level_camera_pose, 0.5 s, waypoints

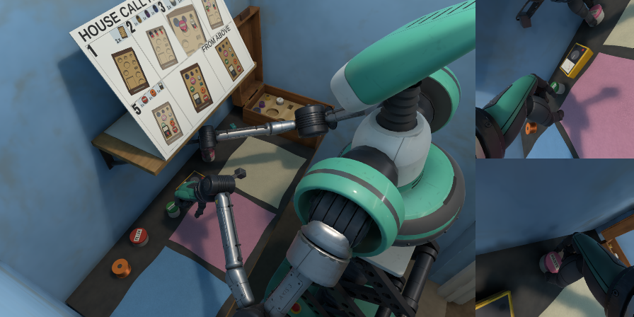R -136 886 794, 5 100 4, -18 -3 98, 27, tips 15 17 124, 15 75 125, 7 44 67, -10 40 60, -21 41 54. L -161 826 512, -19 96 -18, 69 -1 -73, 18, tips 15 -24 124, 15 -70 125, 6 -43 74, -10 -40 66, -21 -39 60. Base. Camera 912, -2 76 65, 100 3 0
R466721449505600504482497598027t500500500i500500500m500500500r500500500l500500500 L460707378481596482569499427018t500500500i500500500m500500500r500500500l500500500 B500500500

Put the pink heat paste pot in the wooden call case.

R470711449505600505474497597012t502520496i502481495m500500496r500501497l500501497 Lr500500499
